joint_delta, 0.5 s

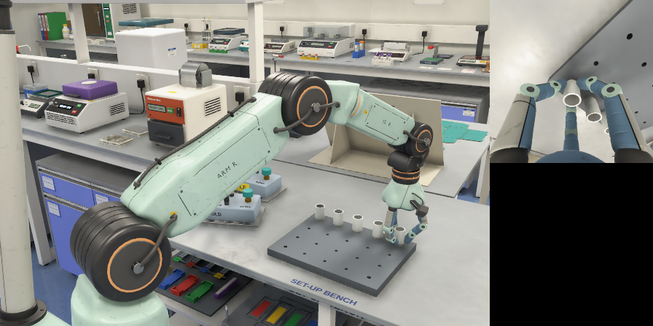R joints 19 51 60 4 61 -124, 601 -212 42, 1 1 -100, -24 97 0, 18, tips 0 -16 146, 15 9 146, -15 8 146. Torso joints 270. Base. Camera -403 -520 635, 74 56 -37, 59 -81 -4

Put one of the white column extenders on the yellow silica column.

R496459500498541507485t500520489i474486483m526485482
